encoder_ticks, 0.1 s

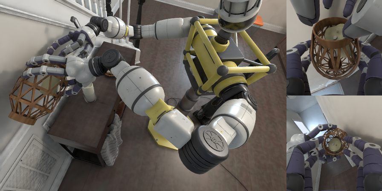R joints 65 21 -41 90 75 -35 104, 941 40 497, 55 84 1, 76 -49 -44, 75, tips 29 -50 235, 29 51 234, -29 51 235, -29 -51 234. L joints 116 31 -104 96 -131 59 -96, 996 161 467, 91 -9 -41, -41 -8 -91, 164, tips 30 97 235, 29 -93 236, -29 -98 236, -29 89 236. Torso joints 561. Camera 711 683 1106, -19 -52 -83, -98 16 13
2788,2290,1577,3067,2903,1648,3232,75,29,-50,235,29,51,234,-29,51,235,-29,-51,234,3365,2401,867,3136,555,2714,951,164,30,97,235,29,-93,236,-29,-98,236,-29,89,236,561

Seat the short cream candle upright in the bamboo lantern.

2788,2300,1578,3077,2907,1647,3237,75,29,-50,235,29,51,234,-29,51,234,-29,-51,234,3367,2401,866,3138,551,2716,952,150,30,65,237,29,-48,236,-29,-51,238,-29,50,237,561
